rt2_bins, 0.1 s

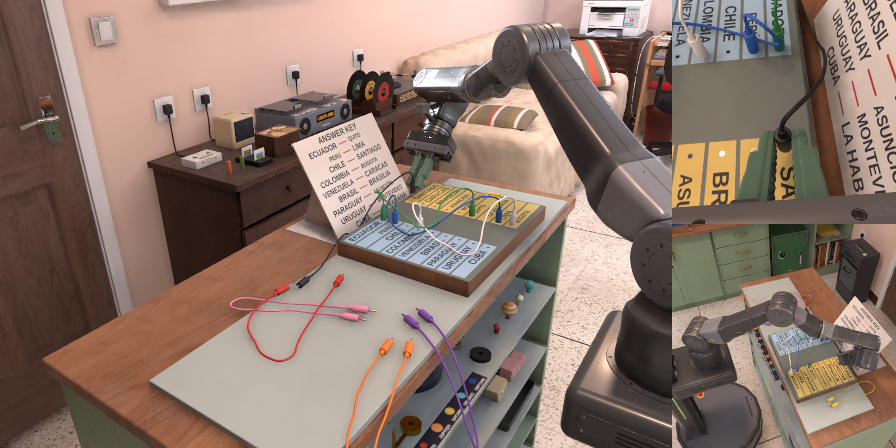R 638 -269 90, 1 71 -71, 100 -1 0, 11. Base. Camera 38 799 562, 56 -71 -43, -80 -60 -4

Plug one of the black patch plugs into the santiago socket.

0 127 129 128 128 128 128 255 128 128 128
